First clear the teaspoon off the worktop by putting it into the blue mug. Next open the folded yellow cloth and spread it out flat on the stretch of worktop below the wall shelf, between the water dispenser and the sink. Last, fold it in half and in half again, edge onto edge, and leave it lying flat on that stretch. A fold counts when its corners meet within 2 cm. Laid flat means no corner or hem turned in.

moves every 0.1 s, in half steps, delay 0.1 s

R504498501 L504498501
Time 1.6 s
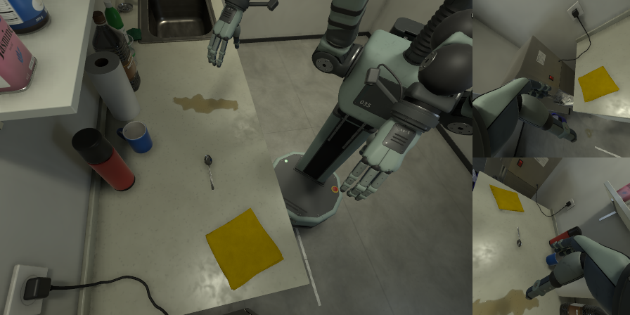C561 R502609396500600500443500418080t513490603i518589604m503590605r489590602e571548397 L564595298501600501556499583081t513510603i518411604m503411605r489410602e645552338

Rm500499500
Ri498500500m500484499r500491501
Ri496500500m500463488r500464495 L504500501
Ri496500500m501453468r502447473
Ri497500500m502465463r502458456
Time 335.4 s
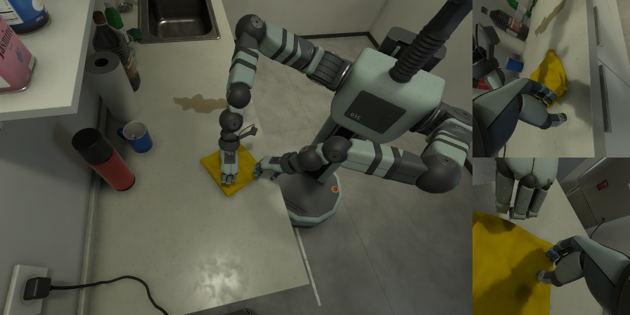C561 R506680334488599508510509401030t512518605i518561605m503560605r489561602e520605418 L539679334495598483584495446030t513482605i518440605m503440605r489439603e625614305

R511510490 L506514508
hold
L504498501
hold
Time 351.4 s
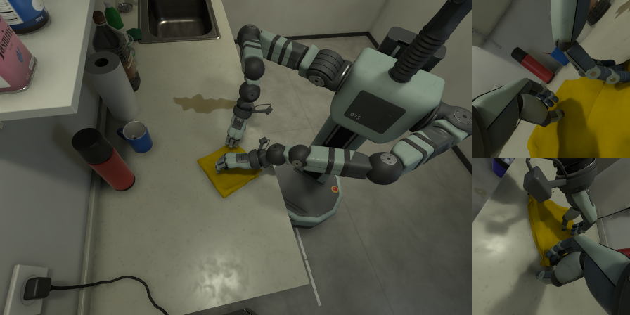C561 R514684372496599514463512408030t512518605i517560605m503560605r489561602e524632451 L501683343453588499588547502016t513475604i518447606m503446605r490445602e612636319

R508498510 L504500501
R508500510 L502502500
Ri500499500
R503500505
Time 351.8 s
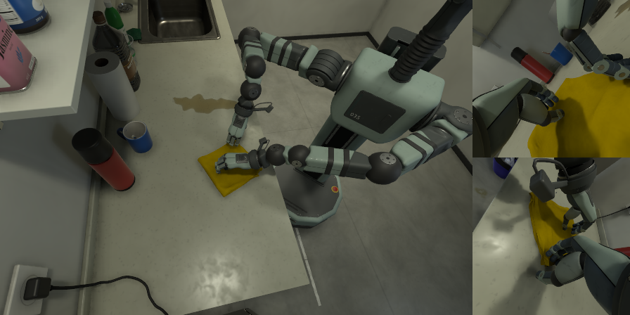C561 R515685374496599514463512408031t512518605i518562605m503560605r489561602e525635453 L501684343453588499588547502016t513475604i518447606m503446605r490445602e612636320

hold
Ri499498500
Lt499501500
R504494501 L504494501
R504484501 L504484501
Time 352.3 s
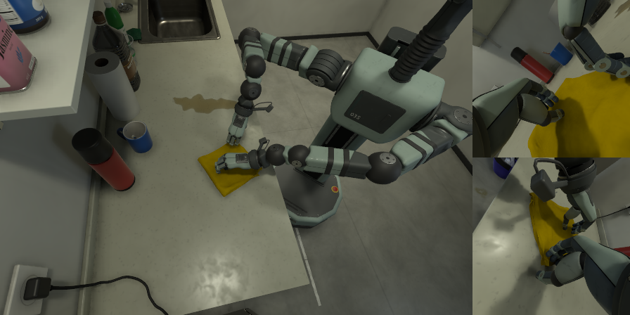C561 R515685374496599514463512408030t512518605i517561606m503560605r489561602e525636453 L501684343453588499588547502015t513474604i518447606m503446605r490445602e612636320

R502478500i500498500 L506476500500500498500t499505500i500496499m500497500r500497500
R500476498i500499500 L511474499499502496500t500507500i500493500m500493501r500494500
R501478496500498502500i500501500 L522478495494508490500r500494500
R501484496500494502500 L535486492492512482500i500496500m500496500
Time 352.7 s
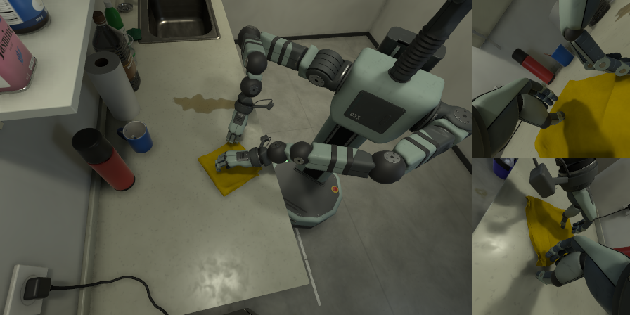C561 R514680374496599514463512408029t512518605i517559605m503560605r489561602e525634452 L502680343455589499589545500025t512480604i518442605m503442605r490441602e612633319

R499488496500492502500 L544490490492516475500
R497490495499492504500 L546492491490516473500
R497490495499492504500 L546492491490516473500
R497490495499492504500 L547492493490516473500
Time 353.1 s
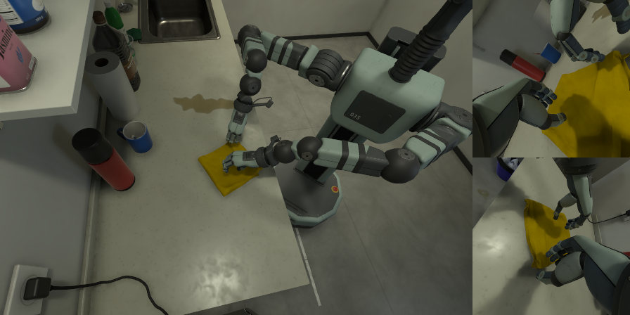C561 R514679373493599514468511406030t512518605i517561605m503560605r489561602e525632452 L510678341470595498595530489030t512482604i518440605m503439605r490439602e614625316

R497490495500492502500 L548494491490516473500
R497490495500494502500 L546494489490516473500
R497490495499494504500 L544494488490516473500
R497490497499492504500 L543494492490516475500e496480516
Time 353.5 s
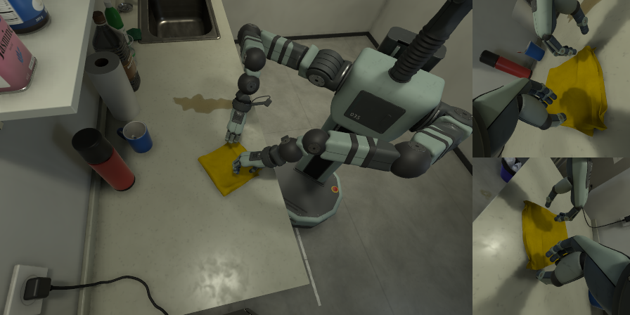C561 R512677371491599513473510404030t512518605i517561605m503560605r489561602e525631452 L522677338491599493597507475030t512482604i518440605m503439605r490439602e616618316

R499492498 L534494496493512480500
L519496499
L506498500499502498500
hold
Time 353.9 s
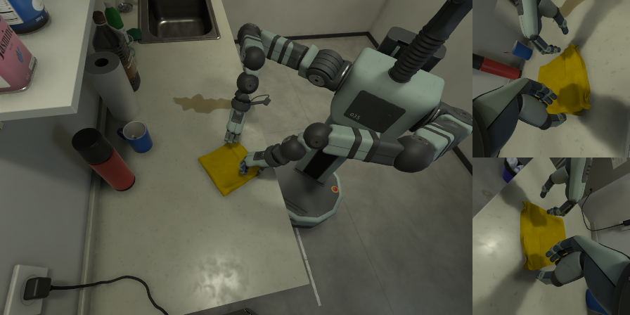C561 R511676371489599512476509403030t512518605i517561605m503560605r489561602e525631451 L527677337502599489595495468030t512482604i518440605m503439605r490439602e615614318

hold
R498498468500488498500 L506500501504502507500t500503500i500497500m500498500r500497500
R491498436501474496500 L510498502511504515500
R489500413503466495500 L514498501516506518500i500498500r500498500
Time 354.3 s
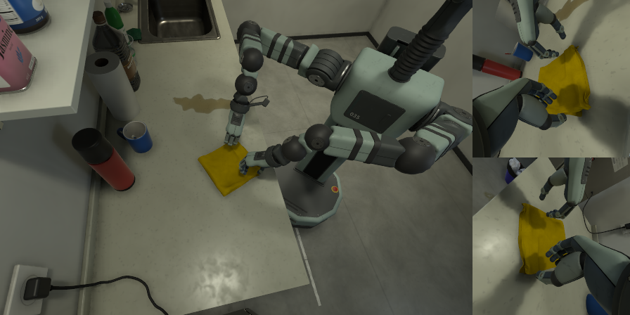C561 R510676367489599512482509402030t512518605i517561605m503560605r489561602e524628450 L527676338499600490594498467032t512483604i518438605m503438605r490437602e616614317

R490500402502464492500e483420411 L514500501517508521500
R488500400502462492500e485438397 L514500503515508520500
R487500404502462492500 L513498505515506520500
R487502412501464494500 L511500505515506520500
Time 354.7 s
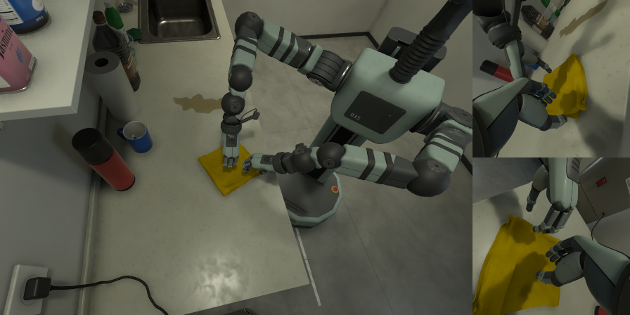C561 R507676346492599512509512401030t512518605i517561605m503560605r489561602e520610432 L529677338484599503591516463035t512485604i518437605m503437605r490436602e624619305

R491506421500468494500 L510504502514506518500
R496512441499480496500 L508510502509504513500
R502518461 L507516506
R503522478 L505520505
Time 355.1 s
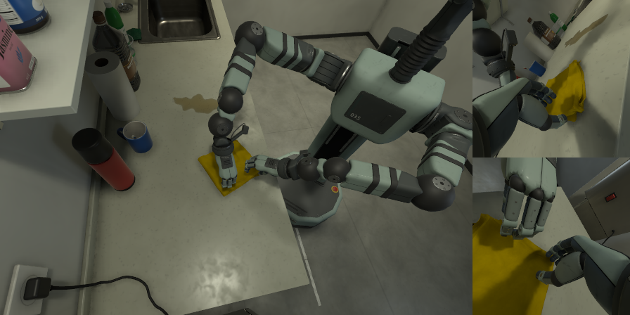C561 R504678331493599511528512405030t512518605i517561605m503560605r489561602e520606412 L530678339473596512588529462035t512485604i518437605m503437605r490436602e629626299

R503524488500500500500 L502520507
R503522495 L501520502
R504518499 L502516500
L502508500
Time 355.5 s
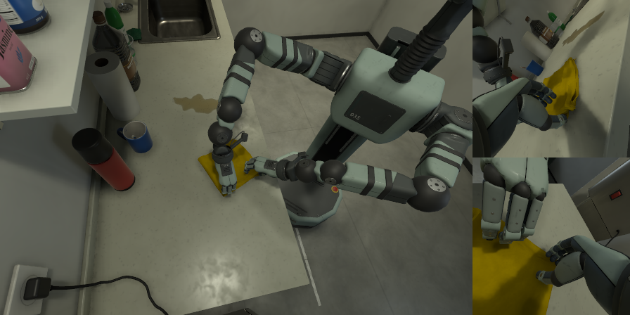C561 R504683328493599511528513405030t512518605i517561605m503560605r489561602e520608407 L530683340473596512588529461035t512485604i518437605m503437605r490436602e629629299

hold
hold
R502498500500500502500
R504502501496500507500 L501500502
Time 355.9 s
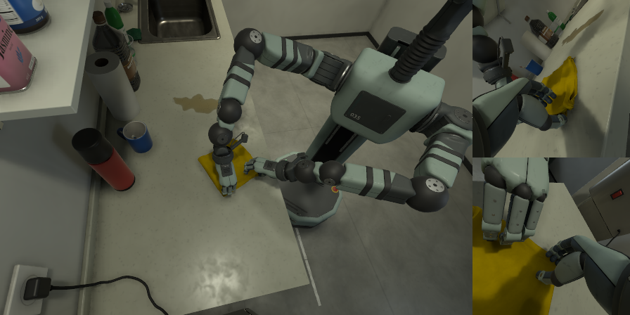C561 R505684328493599511528512405030t512518605i517561605m503560605r489561602e520608407 L530683340473596512588529461035t512485604i518437605m503437605r490436602e629629299

R506504501495498513500 L501504502
R503502503495498511500 L501504502
L503504503
R502502500 Lt501500500
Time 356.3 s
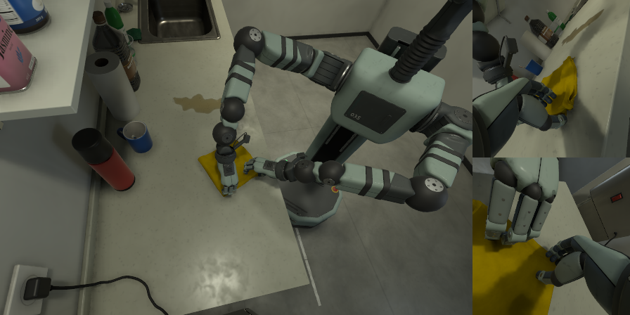C561 R505684328487599508528512405030t512518605i517561605m503560605r489561602e519608409 L529684340473596512587529462035t512485604i518437605m503437605r490436602e629629299

R502502500
hold
R501502502i501500500 L502502500
Lt502500501
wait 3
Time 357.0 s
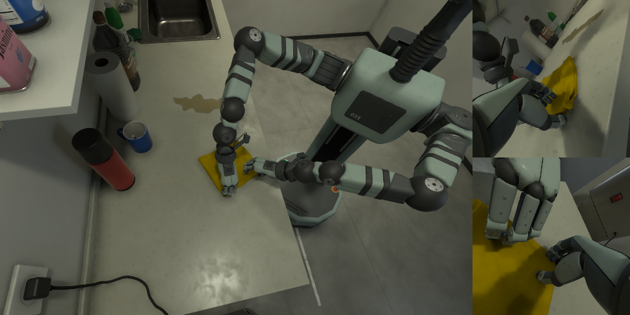C561 R505685328486599507528511405030t512518605i518560605m503560605r489561602e519608409 L530684340473596512588529461035t512484605i518437605m503437605r490436602e628629299

hold
R500502500
R497502497i500501500
R495500497 Lt502500500
R493500496
R493500496
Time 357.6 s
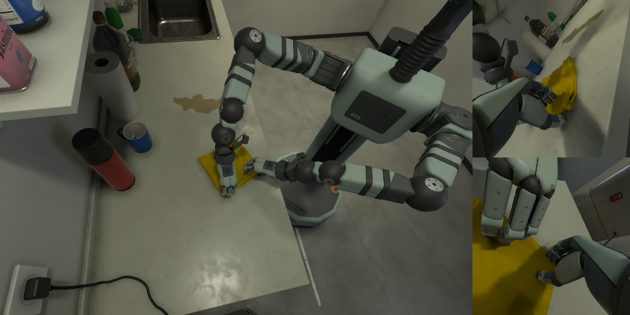C561 R503685328486599508528511405030t512518605i518560605m503560605r489561602e519609408 L530684340473596511588529461035t512484605i518437605m503437605r490436602e628629299

R493500496i499501501
R495500497
R497500497 Lt502501499
Ri500502500
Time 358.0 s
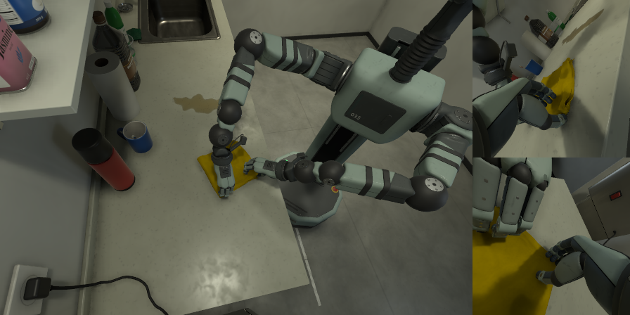C561 R502685327486599508528511405030t512518605i517560606m503560605r489561602e519609407 L530684340473596511588529461035t513484605i518437605m503437605r490436602e628629299

L503502503
hold
Lt501501501
Ri500502500 L504498501t500500501i500501500m500501500r500502500
L505490497r500504500
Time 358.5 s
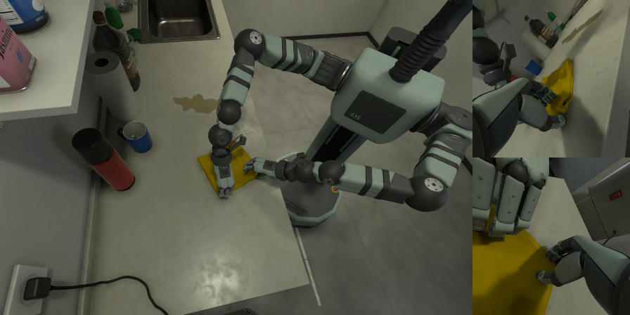C561 R501685326486599508528511405030t512518605i517560605m503560605r489561602e520609407 L530684340473596511588529461035t513484604i518437605m503437605r490436602e628630299

R502498500 L508480494497500497500t500495500i500503500m500502500r500506500
L511478488491496487500t500490498i500506499m500503499r500505500
L517486484483492479500t500488498i500506499m500504499r500504500
L519492482480492474500t500502500i500499500m500500501r500497500
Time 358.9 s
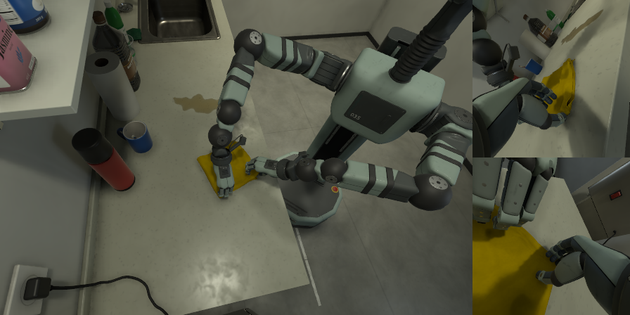C561 R501685326486599508528511405030t512518605i517561605m503560605r489561602e520608407 L531681339477597508589524461027t513480604i518440605m503439605r490442602e628625300

L519494482480492474500i500497501m500499501
R504498501 L517498482482490475500
L517502484483492479500
L513510489491496487500
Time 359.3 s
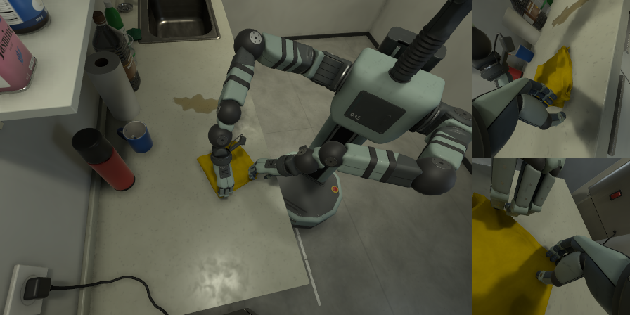C561 R501685327486599508528511405030t512518605i517561605m503560605r489561602e520608407 L535681334496600493594502466028t513481604i518440605m503440605r490439602e624616306

L510518492
Ri501501501 L507514496
Ri501500501
hold
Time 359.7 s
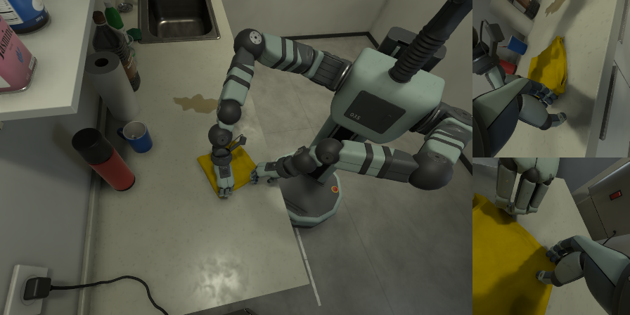C561 R501685326486599508528511405030t512518605i518561605m503560605r489561602e520608407 L537684332502599489594495468029t513481604i518439605m503440605r490439602e623615308

hold
hold
hold
L502502500
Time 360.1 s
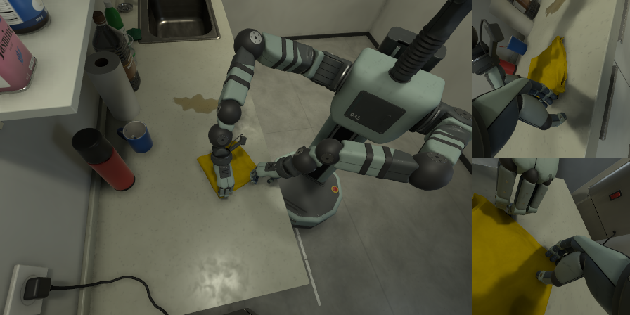C561 R501684326486599508528511405030t512518605i518561606m503560605r489561602e520608407 L537683332502599489594495468029t513481604i518439605m503440605r490439602e623615308

Ri500500499 L502510500
Ri499500499 L502512500
L502508500
R502498500 L502506500
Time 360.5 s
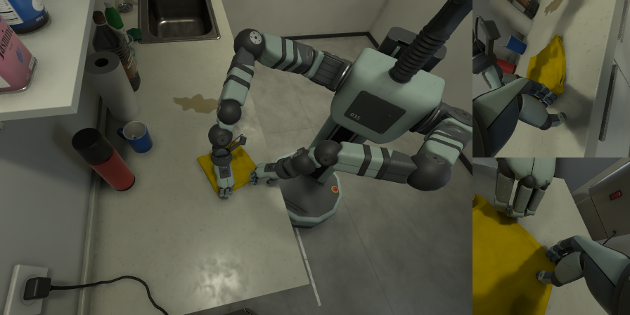C561 R501685326486599508528511405030t512518605i518561605m503560605r489561602e520608407 L536685332501599489594495467029t513481604i518440605m503440605r490439602e622616308

L504506499
L504506499498500500500
Li500498501
hold
